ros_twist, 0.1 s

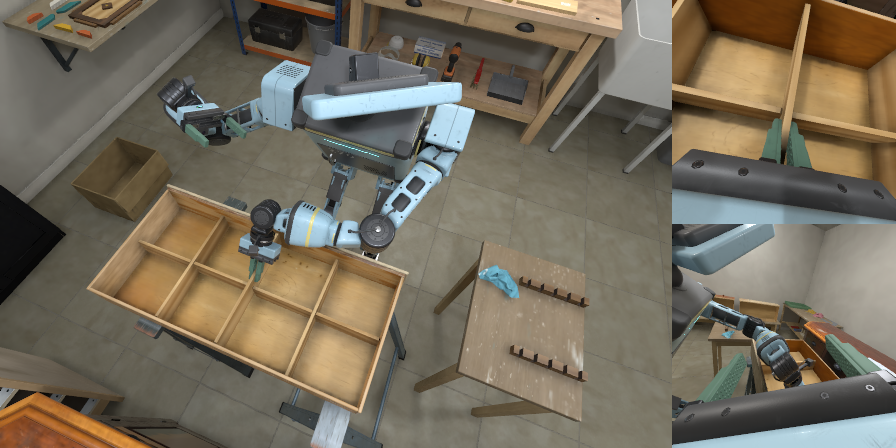R 352 -290 437, 36 93 -7, 85 -29 43, 110. L 570 -147 118, 62 0 -79, 0 -100 -1, 9. Base. Camera 851 208 1093, -48 -17 -86, -37 93 2

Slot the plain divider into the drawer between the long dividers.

right_twist: {linear: {x: 0.000, y: 0.000, z: 0.000}, angular: {x: 0.00, y: 0.00, z: 0.00}}
right_gripper: {position: 0.110}
left_twist: {linear: {x: -0.001, y: -0.001, z: -0.056}, angular: {x: 0.00, y: 0.00, z: 0.00}}
left_gripper: {position: 0.000}
cmd_vel: {linear: {x: 0.000, y: 0.000}, angular: {z: 0.00}}
